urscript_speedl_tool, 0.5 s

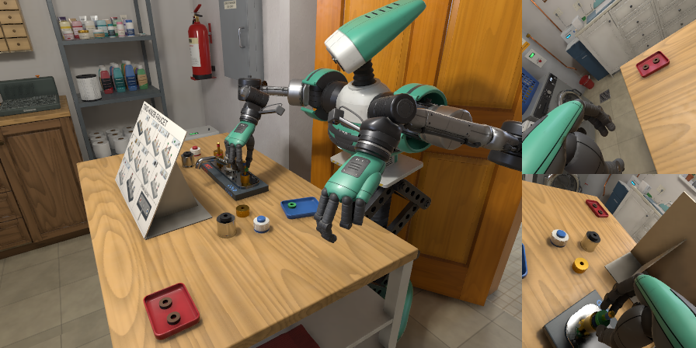R -68 430 970, 1 100 -1, -59 0 -81, 20, tips 15 30 124, 24 65 126, 6 64 125, -10 40 65, -21 39 58. L 128 347 501, -1 100 0, 75 0 67, 40, tips 14 -19 124, 24 -74 125, 7 -74 125, -10 -41 66, -21 -39 59. Base. Camera 519, -1 43 90, 100 3 0

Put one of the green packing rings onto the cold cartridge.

speedl(in_tool([-0.002, 0.000, 0.025, 0.00, 0.00, 0.00]), a=5) # right
rq_move(208) # right
set_thumb([0.000, 0.000, 0.000]) # right
set_index([0.000, 0.000, 0.000]) # right
set_middle([0.000, 0.000, 0.000]) # right
set_ring([0.000, 0.000, 0.000]) # right
set_little([0.000, 0.000, 0.000]) # right
speedl(in_tool([0.000, 0.000, 0.000, 0.00, 0.00, 0.00]), a=5) # left
rq_move(148) # left
set_thumb([0.000, 0.000, 0.000]) # left
set_index([0.000, 0.000, 0.000]) # left
set_middle([0.000, 0.000, 0.000]) # left
set_ring([0.000, 0.000, 0.000]) # left
set_little([0.000, 0.000, 0.000]) # left
set_base([0.000, 0.000, 0.000])
